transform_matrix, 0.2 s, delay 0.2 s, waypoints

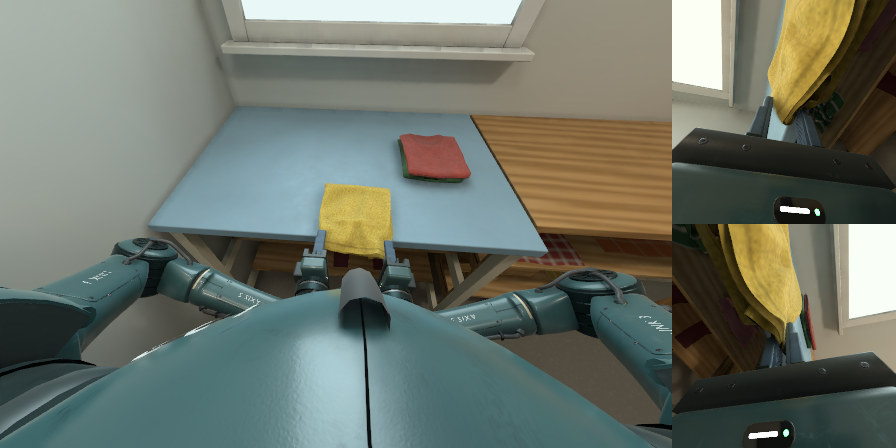R 406 -93 9, 99 2 -14, 14 -7 99, 6. L 405 67 21, 99 0 -14, -14 -4 -99, 30. Base. Head 5 52. Camera 104 7 476, 61 5 -79, 9 -100 0
right matrix: -0.008 0.141 0.990 0.406 0.998 -0.066 0.018 -0.093 0.068 0.988 -0.140 0.009; gripper: 0.006
left matrix: 0.006 -0.139 0.990 0.405 -0.999 -0.039 0.001 0.067 0.039 -0.990 -0.139 0.021; gripper: 0.030
base: 0.000 0.000 0.000
head: 0.088 0.907

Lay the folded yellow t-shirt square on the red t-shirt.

right matrix: -0.008 0.141 0.990 0.407 0.998 -0.066 0.018 -0.093 0.068 0.988 -0.140 0.010; gripper: 0.005
left matrix: 0.006 -0.142 0.990 0.405 -0.999 -0.038 0.001 0.067 0.038 -0.989 -0.142 0.018
